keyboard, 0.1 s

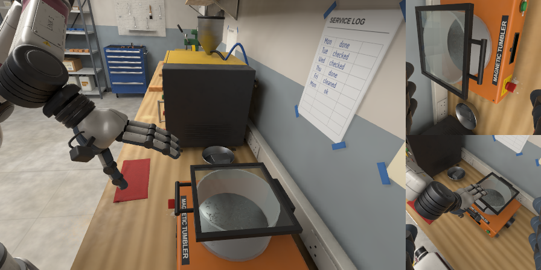R -264 -33 166, 55 61 56, 79 -17 -59, 126, tips 0 -75 145, 23 74 147, 0 74 147, -23 74 147. L -108 267 318, 64 77 7, -76 64 -8, 126, tips 0 76 145, 23 -74 147, 0 -74 146, -23 -74 146. Camera 575, 2 51 86, 100 -4 0

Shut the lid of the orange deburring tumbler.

esc
